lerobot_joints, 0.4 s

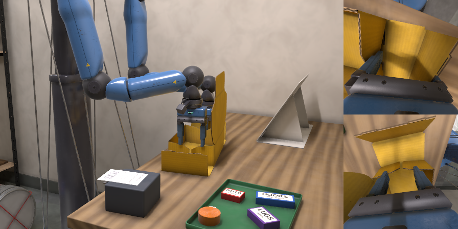R joints -23 6 97 0 -102 -75, 442 -65 86, 1 0 -100, -99 -14 -1, 67. L joints 7 -6 97 8 -91 1, 399 225 19, 2 -13 -99, -13 98 -13, 94. Torso joints 770. Base. Camera 850 -1165 454, -39 89 -23, 91 41 1
{"right_j1.pos": -22.6, "right_j2.pos": 5.7, "right_j3.pos": 96.6, "right_j4.pos": -0.3, "right_j5.pos": -101.8, "right_j6.pos": -75.5, "right_grip.pos": 71, "left_j1.pos": 6.9, "left_j2.pos": -5.9, "left_j3.pos": 97.3, "left_j4.pos": 7.5, "left_j5.pos": -91.2, "left_j6.pos": 1.1, "left_grip.pos": 100, "t1.pos": 769.7, "forward.pos": 0.0, "left.pos": 0.0, "turn_left.pos": 0.0}

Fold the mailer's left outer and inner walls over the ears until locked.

{"right_j1.pos": -22.3, "right_j2.pos": 5.1, "right_j3.pos": 95.1, "right_j4.pos": 0.2, "right_j5.pos": -100.3, "right_j6.pos": -75.6, "right_grip.pos": 72, "left_j1.pos": 6.1, "left_j2.pos": -5.7, "left_j3.pos": 98.6, "left_j4.pos": 9.3, "left_j5.pos": -92.7, "left_j6.pos": 2.3, "left_grip.pos": 100, "t1.pos": 768.6, "forward.pos": 0.0, "left.pos": 0.2, "turn_left.pos": 0.0}
